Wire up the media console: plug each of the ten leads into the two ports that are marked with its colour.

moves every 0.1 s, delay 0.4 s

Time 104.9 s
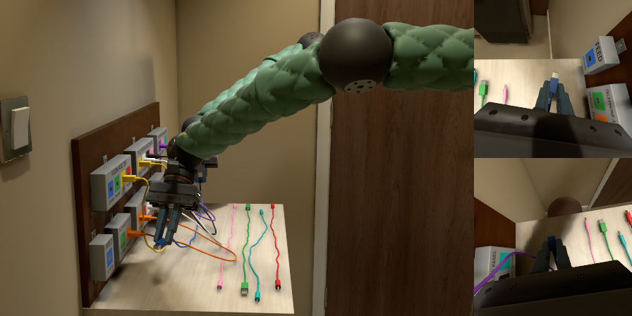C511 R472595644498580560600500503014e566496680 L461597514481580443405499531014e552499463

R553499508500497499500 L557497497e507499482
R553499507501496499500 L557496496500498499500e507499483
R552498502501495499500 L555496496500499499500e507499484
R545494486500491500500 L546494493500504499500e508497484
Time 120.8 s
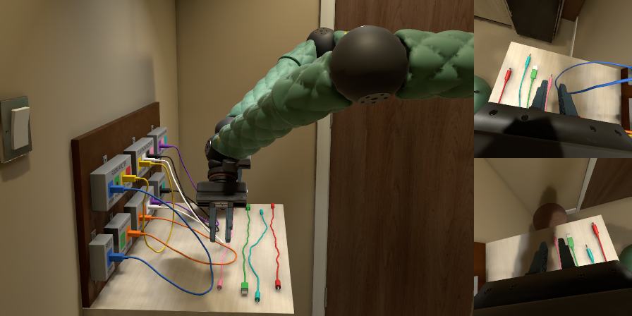C511 R498600652505580560600500492022e576492696 L491600519498580440400500504022e555502454

R502517508 L502517500
R502526512500499500500 L502526499500501500500e496520512
R502531511500499500500e496531498 L501531496e496522512
R502530507500499500500e497536499 L501531492e498521508
R502526503 L501525489
R502521501 L501521488
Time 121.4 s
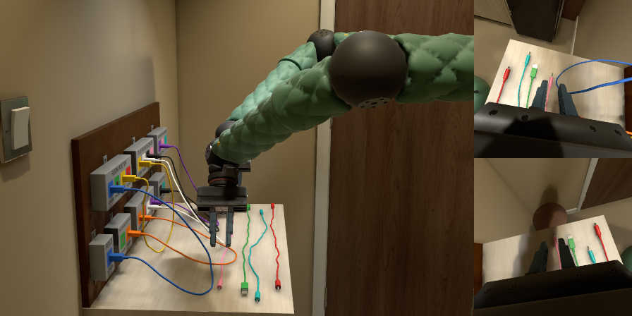C511 R498605655504580560600500493022e576497697 L492605519497580440400500504022e554507455

R501513499 L501514490
R501508498 L501509492
R501503499 L501504496
hold
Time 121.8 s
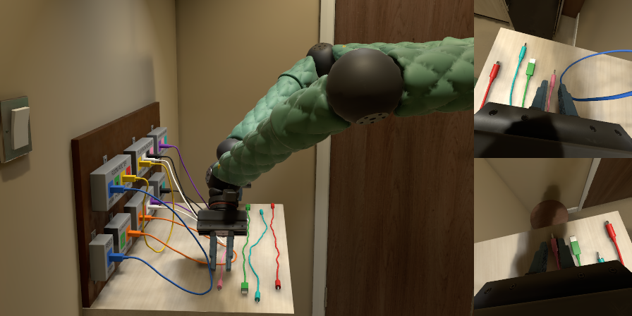C511 R498617658504580560600499494022e576505698 L491617516497580440400500505022e554511455

hold
R501498499500500500478 L501499499500500500478
hold
hold
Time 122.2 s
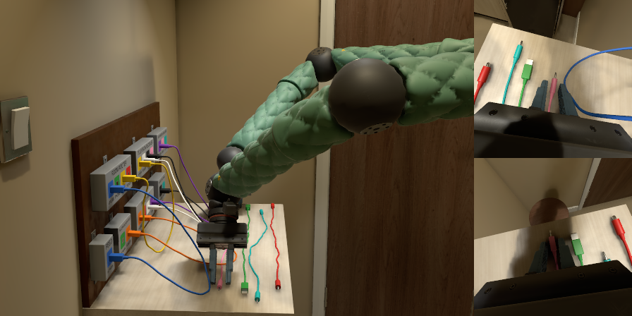C511 R498622658504580560600500494022e576508697 L491622513497580440400500505022e555514454

hold
hold
hold
hold
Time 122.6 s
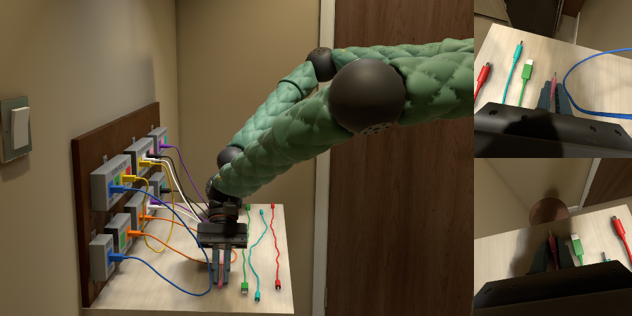C511 R498622658504580560600500494010e576508697 L491622513497580439400500505009e555515454

hold
R501491499 L501492500
R501482499 L501483500
R501469498 L501469501e499487502
R501458497 L502458501e499480501
R502452496e497493497 L503452502e500479499
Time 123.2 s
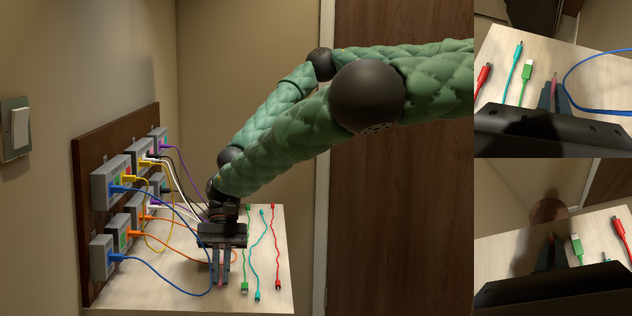C511 R498622658504580560600500494009e576508697 L491622513497580439400500505009e555515454

R506452496500499500500e503481502 L505453502500501500500e501480498
R516455496500496500500 L515455502500504500500e503479494
R527459495500493500500 L527460501500507500500e506479488
R540473494501490500500 L539473501500510500500e507486486
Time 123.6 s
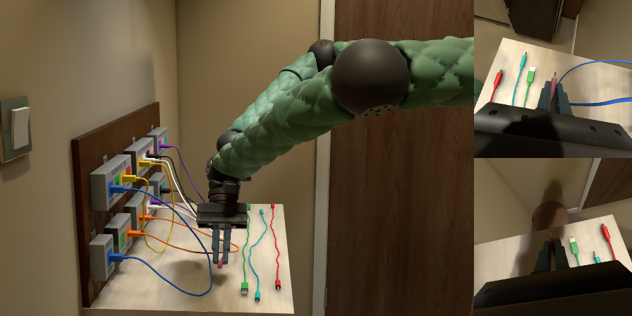C511 R498608657503580560600500494009e578502700 L492608514497580440400500505009e556507452

R545481493501487500500 L543481505500513500500e506488489
R534486493500484499500 L534487516500516499500
R518486494500482499500 L518487527500518499500
R500486495500481500500 L502487537500519499500
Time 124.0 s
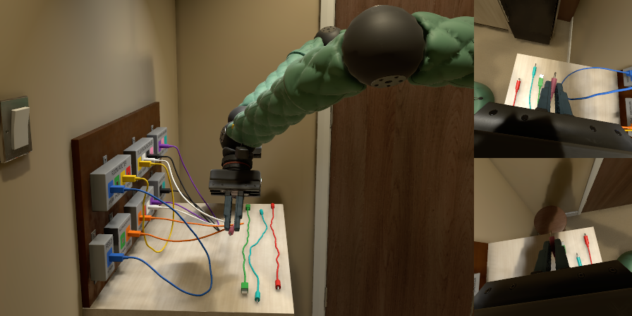C511 R509589655497580560600501505009e586489709 L502589515490580441401499515009e560493444

R488486495500481500500 L491486542500519500500e489494529
R482485495500481500500 L485485545500520500500e488492535
R481484494500480500500 L484484546500520500500e489492535
R480483493500480501500 L484484547501520501500e490495534
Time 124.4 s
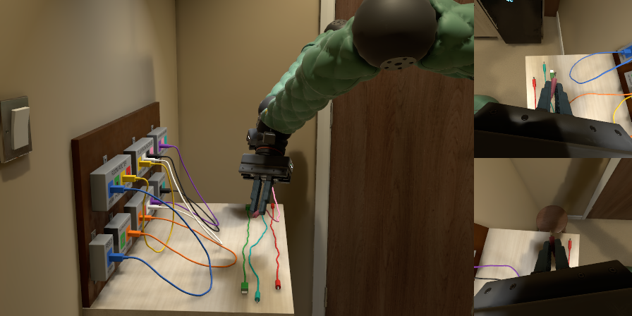C511 R518584653481580557595500531009e593485715 L511584526476580445409500541009e559489446

R481484493500481501500 L484484546501519501500e491497533
R480484493500480500500 L483484547500520500500e492497531
R479484495500481500500 L483485546500519500500e493498530
R479484495500481501500 L483485546501519500500e494499528
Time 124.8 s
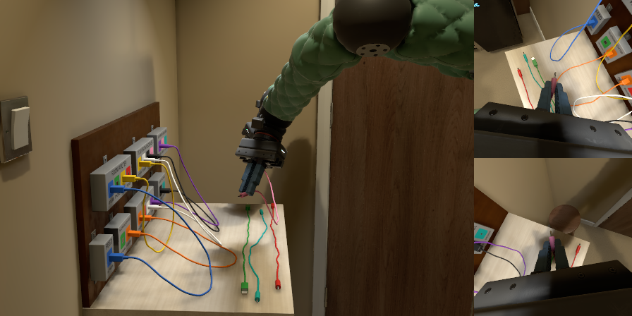C511 R509578651466580549582500557009e596481717 L504578546461580454424500565009e555484459

R479484494500480501500 L482485548501520500500e494501529
R480484494500481500500 L482485546500520501500e495501527
R478485493500481500500 L482485545500519501500e495503528
R475487492500480500500 L478487543501519500500e495507526
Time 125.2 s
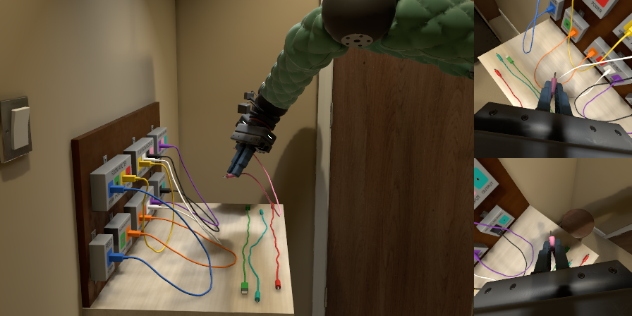C511 R500572648453580537562500578009e599478719 L495572567450580467447501585009e553480471

R470490492500480501500 L473490540501520500500e495509525
R463495491500481501500 L466495534501520501500e495514522
R457500490500482500500 L459500528501518501500e495518521
R456503490500486500500 L457504518501515500500
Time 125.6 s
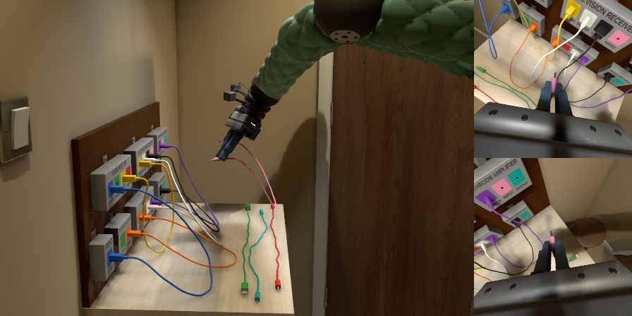C511 R491567646445580524540500592009e601477720 L488567585443580481470501595009e552479479

R457503492500489501500 L458504511500511500500
R465501495500494501500e476508478 L464502505500506501500
R473499498500498500500 L472499502501503501500
R481496499500499500500 L481497500e497513517
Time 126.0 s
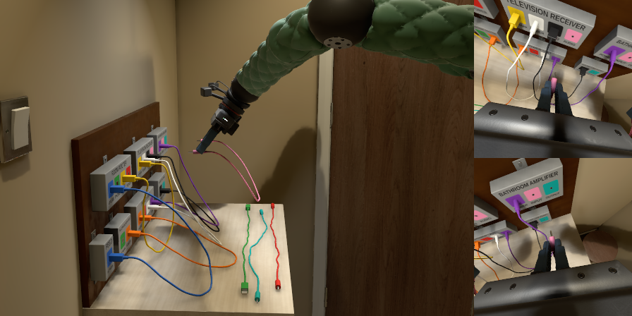C511 R471566642441580507511500599009e595477715 L469566601440580499499500600009e550483489

R488497499 L488498498
R494498500 L494498499
L498499499
hold
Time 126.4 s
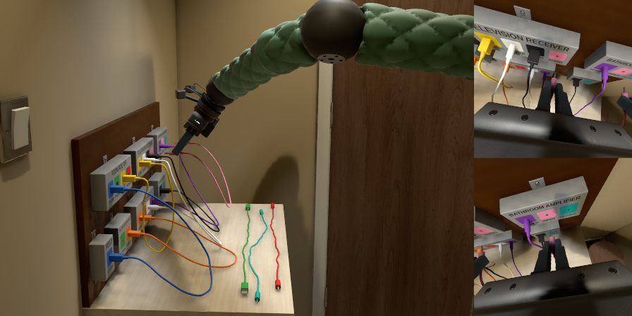C511 R458567641440580503505500600009e589478709 L456567603440580504506500600009e549488493

hold
hold
hold
hold
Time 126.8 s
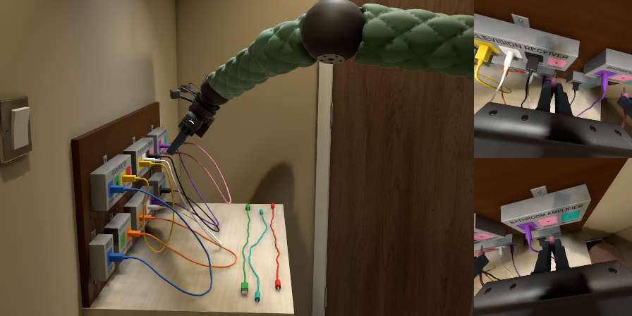C511 R456567642440580503505500600009e588479708 L454567603440580504506500600009e549488494

hold
hold
hold
R497498499 L498498499
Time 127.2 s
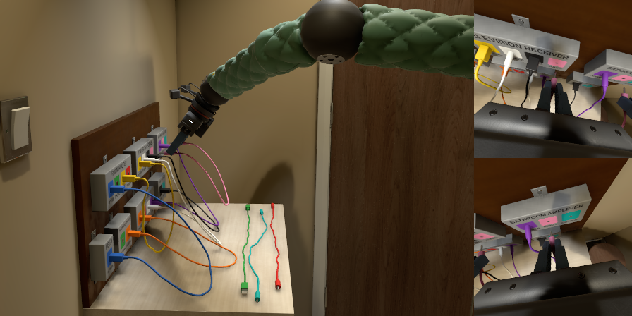C511 R456567642440580503505500600009e588479708 L454567603440580504506500600009e549488494

R492498499 L493498498
R490498499 L490499499
R490498499 L490499499
R492498499 L492498500
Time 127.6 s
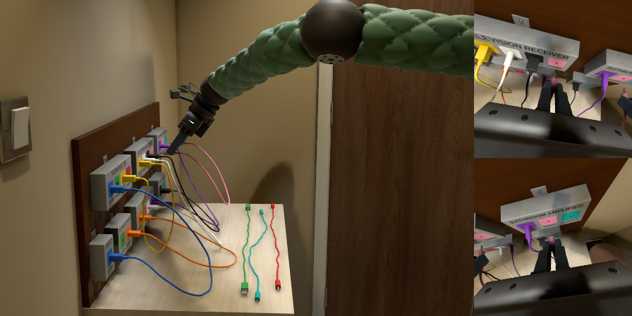C511 R455567642440580503505500600009e588479708 L453567603440580503506500600009e549488494

R493498500 L493497499
R492497500 L492497499
R490498500 L491498500
R490498500 L491498500
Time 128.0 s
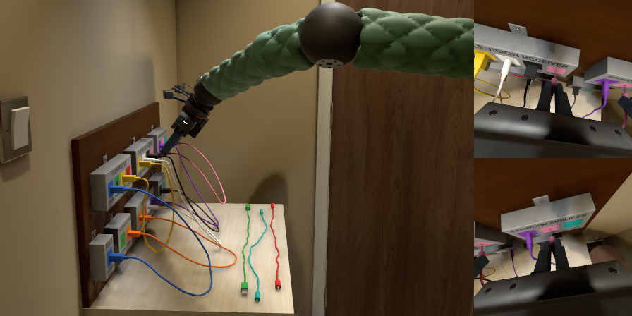C511 R450568642440580503505500600009e585480705 L448568603440580503506500600009e548490496

R492498500 L492498500
R491498500 L491498500e500507513
R490498500 L493499500
R492498500 L494499500
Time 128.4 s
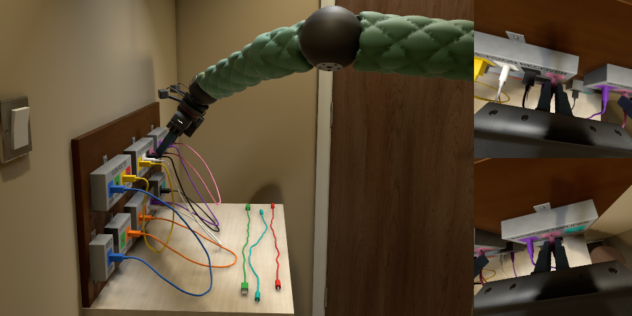C511 R448567642441581503505500600009e584480703 L446567603441580503505500600009e548492498

hold
hold
R498498500 L498499499
R501498499500500503511 L502499499500500502511
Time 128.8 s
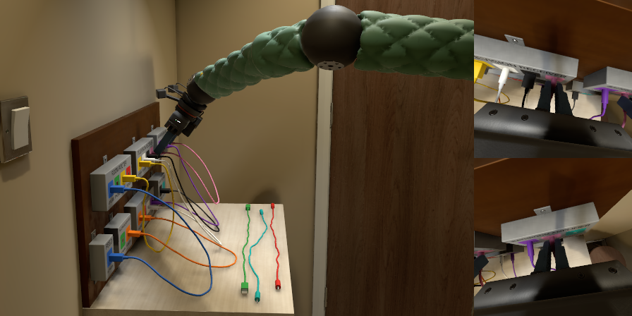C511 R447567642442581503505500600009e582481702 L445567603441581503505500600009e548492500

R502498499
L502499499
L502498499501501501500
R504496498 L504496498
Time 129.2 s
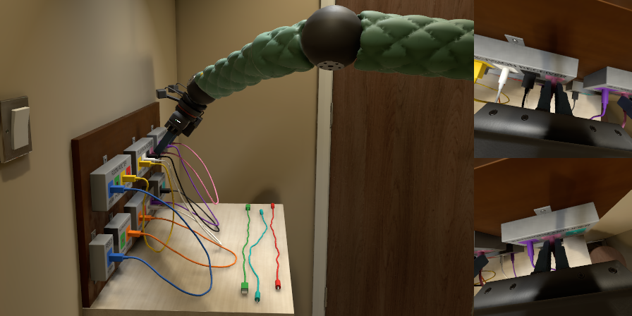C511 R447567642441581503505500600009e582481702 L445567603440580503505500600009e548492500

R509493498 L509492498
R516490498 L516490498500500500500
R527484498500501500500e506494505 L526485496500499500500
R536481497500503500500 L535482492500497500500e502489491
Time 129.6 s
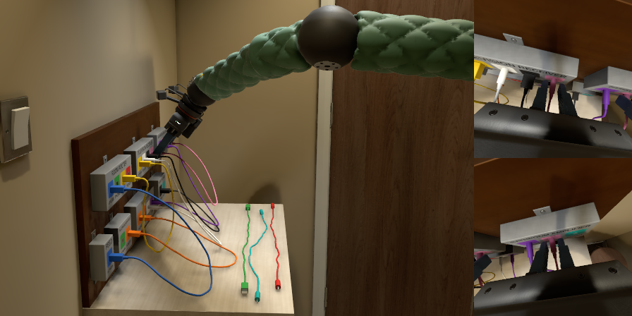C511 R447568642440580503505500600020e584481704 L445568603440580503505500600020e548491498

R540483496500508500500 L539484483500492500500e502488489
R537489497500513499500 L537488473500486499500e502491488
R529496496500517499500 L529496468500482499500e502496489
R522502497501518500500 L521501467500481500500e500501495
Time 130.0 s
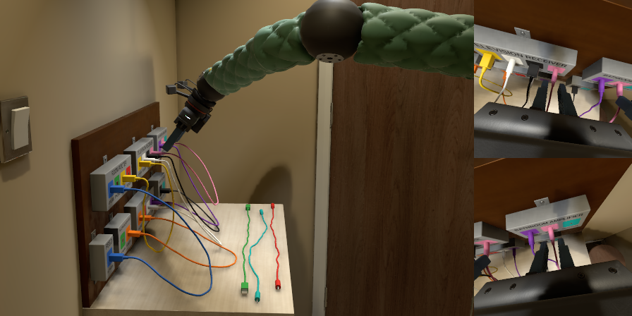C511 R457562641440580504507500600020e590476709 L456562602439580502504500600020e549485492

R519504498501518500500 L518505467500481500500e500503495
R519503498500519499503 L518504466500481499503e500503494
R520502498500519499500 L519502466500481499500e499505496
R520501497500518500500 L519501467500481500500e499506496
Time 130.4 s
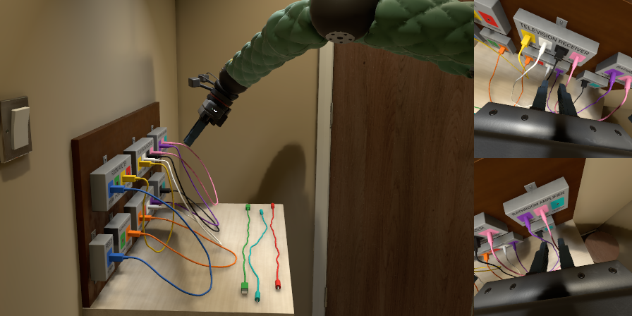C511 R470560641442579518529500596020e592472710 L468560589440579488480500598020e551479484

R520502498500518500500 L519502467500480500500e499507496
R519502497500518500500 L518502467500481500500e499507495
R519503497500518500500 L518503467499481500500e499508494
R519503498501518500500 L518504467500481499500e499510493
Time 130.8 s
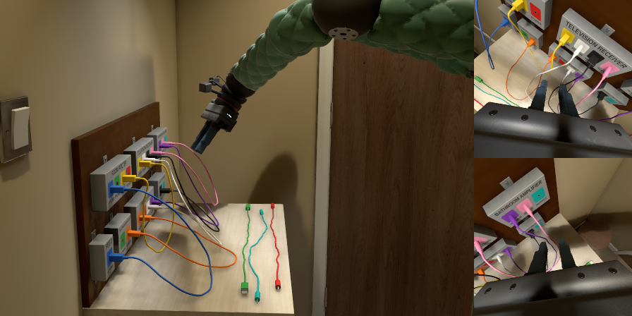C511 R478562640450580533555500584023e590471707 L476562575446580472453499589023e552477479

R520503498500518499500 L519504467500481499500e500509491
R520502497500518499500 L519502467500481500500e500509491
R519501497500518500500 L519501468500481500500e500509490
R520502497500519500500 L519502468500481500500e500511489
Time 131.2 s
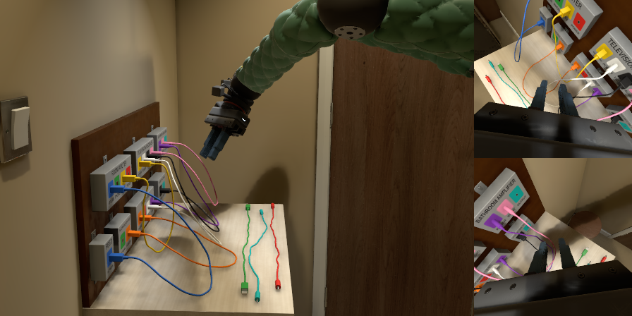C511 R486564640460580545575501566023e586471703 L484564562456580458430500572023e553478473

R520503497500519500500 L519503467500481500500e501510487
R519504497501518500503 L519504467500481500503e501511487
R519505497501518500500 L519506467499481499500e501512488
R520508497500518500500 L518509468500481499500e502514485
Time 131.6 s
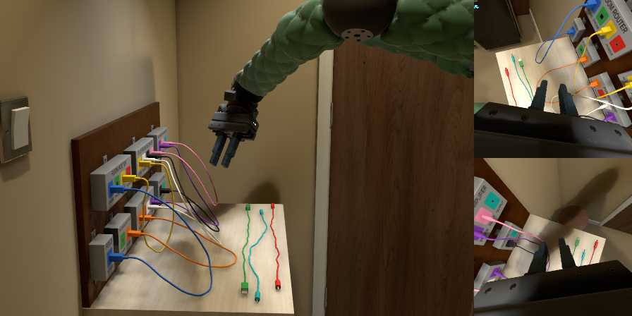C511 R493565639472580553589501546023e584471701 L490565550468580449415500552023e554479468

R520515498500518500500 L519515467500481500500
R519522499500517499500 L518522468500482500500
R514534501500513499500 L513535474500487500500
R507543504500507500500 L507542483500493500500e496528500
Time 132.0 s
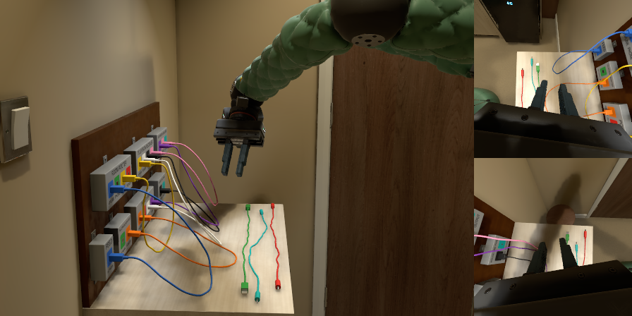C511 R502569638489580559599501517026e581474697 L499569534486580442403500523026e556482457

R504544508 L504545487e496527502
R503538511 L501539488e497526501
R502529515 L501529485e499521498
R502520516 L501519483
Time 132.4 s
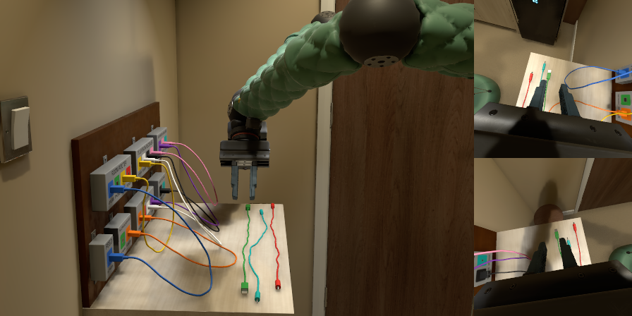C511 R508580638501580560600500498026e578480696 L504580524497580440400500504026e557488451

R502511513 L501512485
R502507509 L501508489
R501504504 L500504494
L500501497
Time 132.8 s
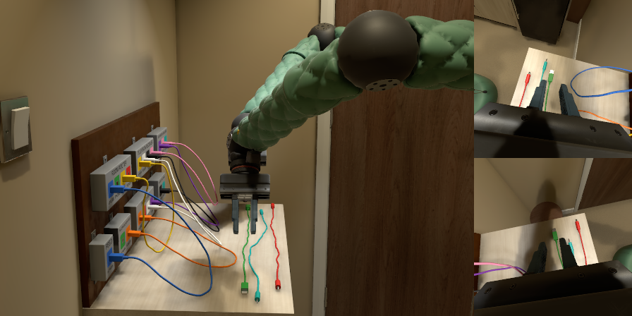C511 R508596644502580560600500497026e577489697 L505596518498580440400500503026e557497449

hold
R501498500
hold
hold
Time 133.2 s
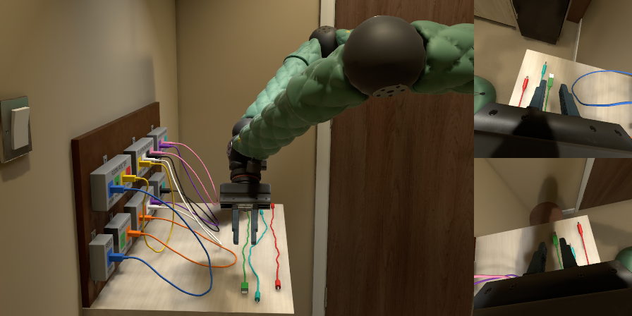C511 R508600648501580560600500498026e578491699 L504600514498580440400500503026e558499446

R502502501 L501503497
R502508504 L501509494
R501518509500501500500 L502518489500499500500
R501524512 L501525487e498518503
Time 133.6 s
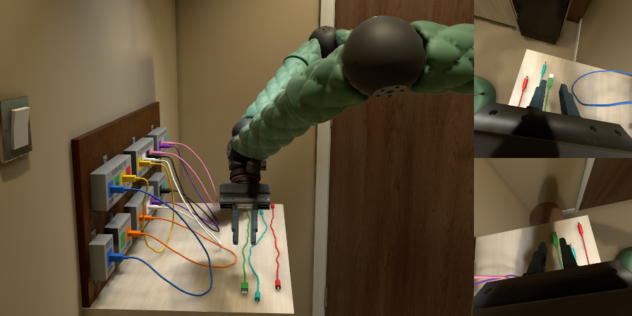C511 R508600648501580560600500498026e578491699 L504600514498580440400500503026e558499446

R502529511500501500500e496525498 L501530488e496519504
R502530507e497535499 L502530492e497521508
R502527504e497535498 L501526496e497520508
R501522501e493524493 L501522498e496520510
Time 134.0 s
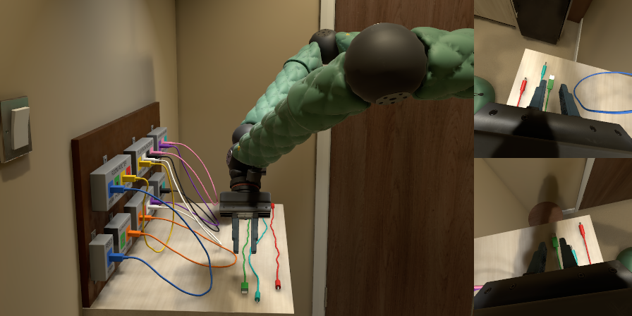C511 R509606651502580560600500497026e578494700 L505605511499580440400500502026e559502445

R501514499e492516491 L501515499e496515511
R501508499e494512492 L502510499
hold
R501500499 L502501499
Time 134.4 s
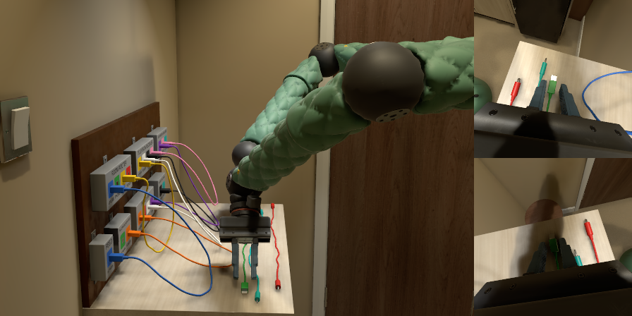C511 R509618654503580560600500496026e579504701 L505618508499580440400500502026e558508445

R501499499
R501499499500500500474 L500499499500500500474
hold
L501499499
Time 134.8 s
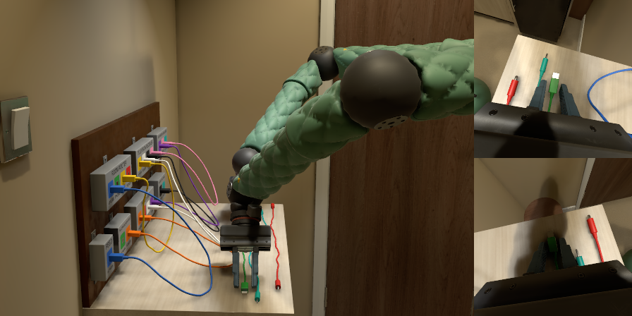C511 R509622654502580560600500496026e578507700 L505622508499580440400500502026e558511446

hold
hold
hold
hold
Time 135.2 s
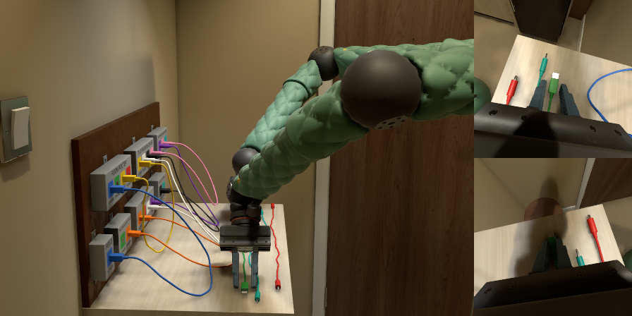C511 R509622654502580560600500496014e578507700 L505622508499580440400500502026e558511446

hold
hold
hold
R501492499 L501492499
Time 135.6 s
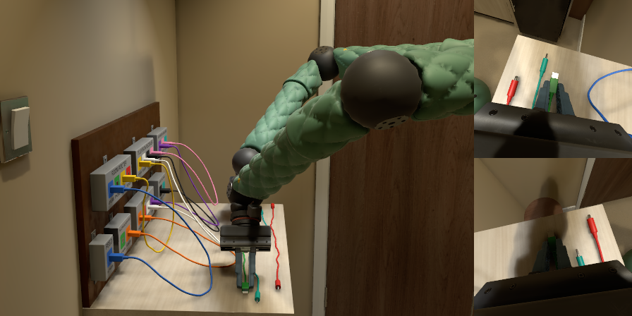C511 R509622654502580560600500496014e578507700 L505622508499580440400500502014e558511446

R501483498 L501483500
R501469498 L501470501500501500500
R502458497e498495498 L501459502e500481500
R502452497e502480501 L502452502500502500500e500476500
R504451497e502474500 L503452502500503500500e502478497
R512452495500496500500e507476505 L510454502500506500500e504478494
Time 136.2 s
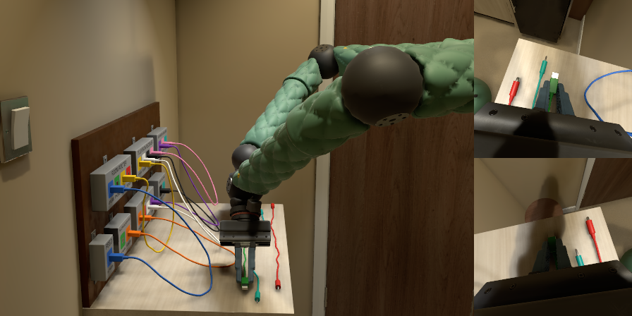C511 R509618653502580560600500496014e579506701 L505618509499580440400500502014e558510445

R522458493501491500500e510481509 L517459501500509500500e506478492
R527469485501487500500e508485507 L521468499500514500500e508481488
R526481475500484500500e500490499 L521479495500517500500e510486485
R514489461500482499500e488494485 L512486489499518500500e509490486
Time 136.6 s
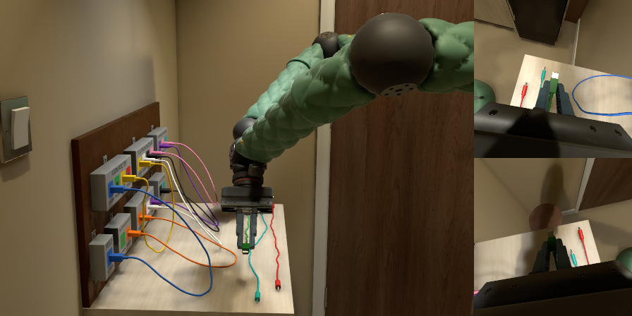C511 R511596652501580560600500499014e583493706 L506596510495580440400500508014e561496441

R501491449500483499500e477496472 L502487485499517499500e510491484
R491492443500484500500e471498464 L495487484500515499500e511492484
R488493443500485500500e472498462 L492487483501514500500e511493484
R488492444500486500500 L493487484500513500500e512493483
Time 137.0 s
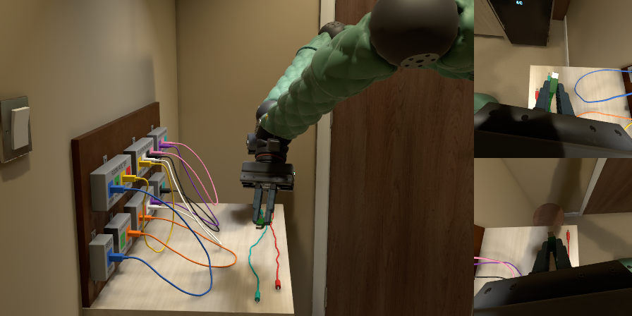C511 R520587644489580559598501518014e587487709 L514586509482580442404499529014e565489435

R488491446500486501500 L493486485500513500500e512494484
R488491446500485501500 L493485486500513501500
R488492446499485500500 L493486485500513501500
R488493445499486500500 L493487485500513500500
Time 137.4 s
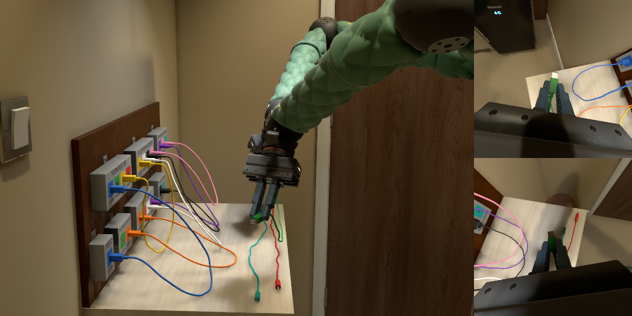C511 R516584620476580555591499541014e577484696 L511581502470580448413500549014e571483426

R487493445500486500500 L492487485500514500500
R488493446500485500500e483500459 L492487486500514500500e514497484
R488493447499485500500e485500460 L493486486500513500500e514497485
R488492446499485501500 L493485486500513500500e516498483
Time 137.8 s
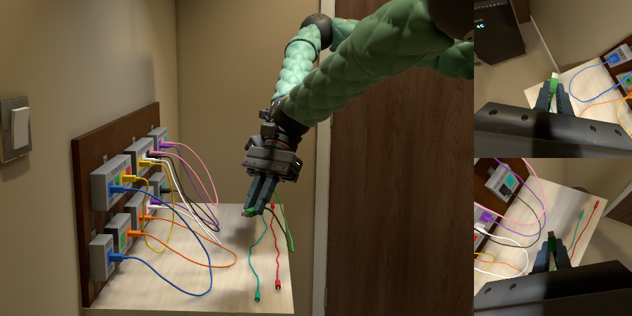C511 R511581596464580548580500560014e568483680 L508576495460580455425500566014e578480417

R488492447500486501500 L494487486500513500500e516501483
R488492445500485500500 L493486486500514501500
R488492446499485500500 L493486487500514500500e517510481
R488492446499486500500 L493486486500514500500e518516480
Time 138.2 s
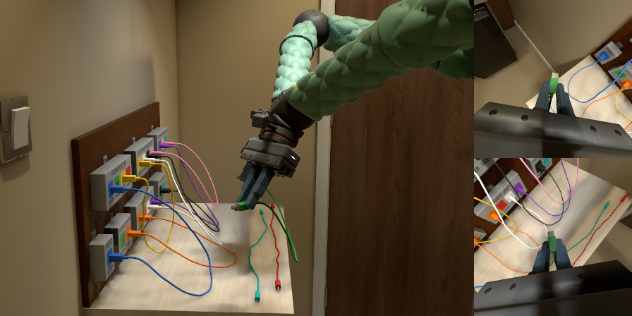C511 R505578572455580540565499576014e561481663 L504570488452580464439500580014e587477408

R488493447499486501500 L492487486500513501500e517515482
R485495445500485501500 L490487487500514501500e515508486
R481499450500485500500 L487487490500514500500
R473509459499485500500 L481489495500515500500
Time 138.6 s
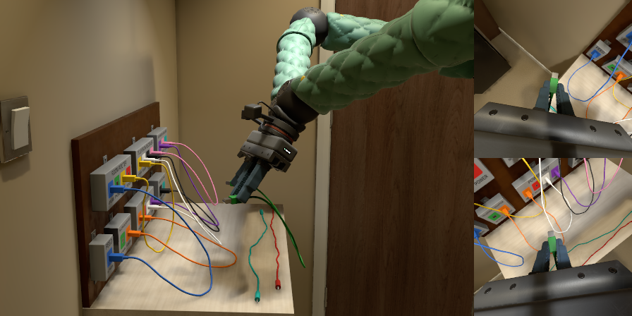C511 R499576548447580529547500588014e557480647 L500565482446580474457500590014e596478398

R465519470499486500500 L474492502500515500500
R460528485499489501500 L469495508500513500500
R459533499499492501500 L468498512500510500500e479498517
R459536507500493500500 L469500515500509501500e476498520
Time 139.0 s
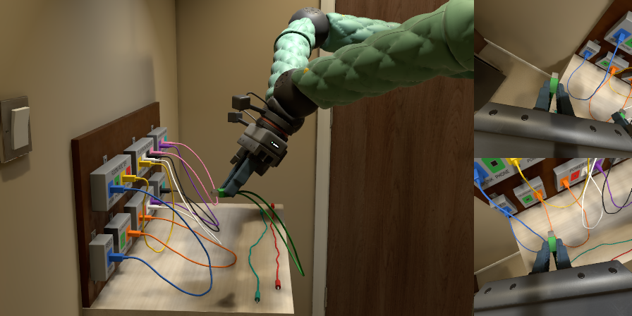C511 R490576522442580515524499597014e554484628 L494560476441580488480500598014e605481390

R460534510500494501500 L470500515500508501500
R463528511499496501500 L474501513500507500500
R466523510500497501500 L477501510500505500500
R469513509500498500500 L481501507500503501500
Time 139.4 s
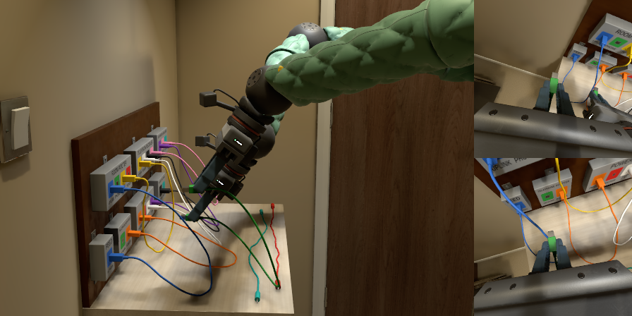C511 R472590518441580507511500599014e552496623 L479560480440580498497500600014e599480395

R474505508 L486501504e483504515
R479500507 L491500502e486501513
R487499505 L495498502e488503511
R494498503
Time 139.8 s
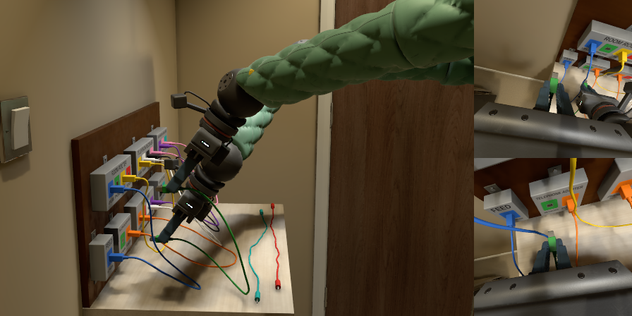C511 R456601521440580503505500600014e551506619 L468561484440580503505500600014e593481401

L500499501
L501498501
hold
hold
